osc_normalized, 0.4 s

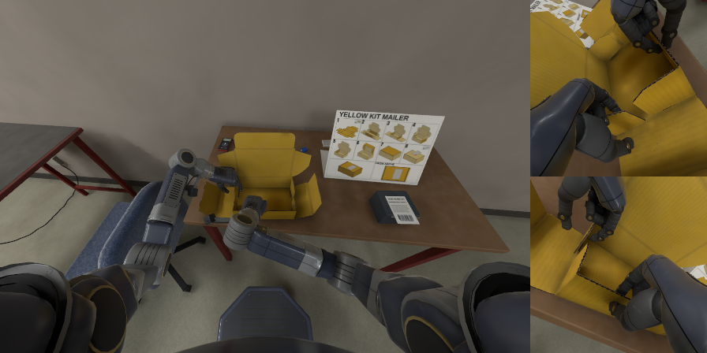R 412 47 56, 15 -6 -99, 98 -16 15, 0, tips 15 41 122, 17 52 122, 6 45 62, -10 43 56, -22 42 51. L 520 133 51, 10 -11 -99, -9 99 -11, 21, tips 15 -22 125, 15 -72 125, 6 -43 73, -10 -40 66, -21 -39 59. Base. Head 0 52. Camera 105 1 665, 62 0 -78, 0 -100 0

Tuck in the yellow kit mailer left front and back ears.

[0.004, 0.000, -0.002, 0.000, 0.000, 0.000, 1.00, 0.000, 0.000, 0.000, 0.000, 0.000, 0.000, 0.000, 0.000, 0.000, 0.000, 0.000, 0.000, 0.000, 0.000, 0.000, -0.168, -0.033, 0.002, -0.134, 0.214, -0.002, 0.56, 0.000, 0.000, 0.000, 0.000, 0.000, 0.000, 0.000, -0.003, 0.007, 0.000, 0.000, 0.000, 0.000, 0.000, 0.000, 0.000, 0.000, 0.000, 0.000, 0.000]
